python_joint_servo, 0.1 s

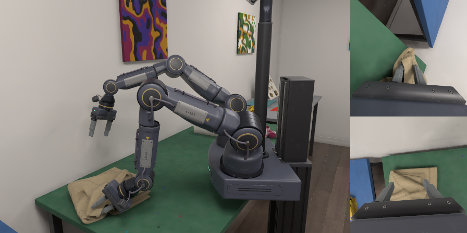R joints -15 58 0 53 -17 57 -132, 683 -53 1041, 28 15 -95, -44 -86 -26, 80. L joints -1 65 -17 106 -3 -47 -95, 596 234 837, 82 2 -57, 57 1 82, 26. Torso joints 587. Base. Camera 210 1107 1416, 10 -97 -24, -100 -10 -2
right.servo_j([-0.262, 1.004, -0.005, 0.929, -0.299, 0.997, -2.300])
right.gripper.move(0.080)
left.servo_j([-0.013, 1.131, -0.305, 1.852, -0.046, -0.824, -1.656])
left.gripper.move(0.026)
torso.move(0.587)
base.move(0.000, 0.000, 0.000)

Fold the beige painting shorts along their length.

left.servo_j([-0.012, 1.136, -0.305, 1.853, -0.045, -0.829, -1.656])
left.gripper.move(0.019)
